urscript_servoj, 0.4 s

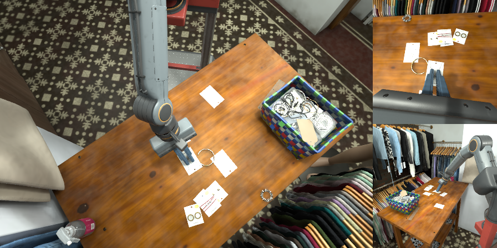R joints -7 28 104 38 34 -59, 694 171 21, 28 37 -89, 62 -77 -13, 9. Torso joints 604. Camera 812 177 768, -31 -4 -95, -13 99 0
servoj([-0.1221, 0.4900, 1.8213, 0.6554, 0.5853, -1.0364])
rq_move(237)
set_torso([0.604])

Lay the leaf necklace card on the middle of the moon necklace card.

servoj([-0.1232, 0.4776, 1.8209, 0.6439, 0.5946, -1.0216])
rq_move(243)
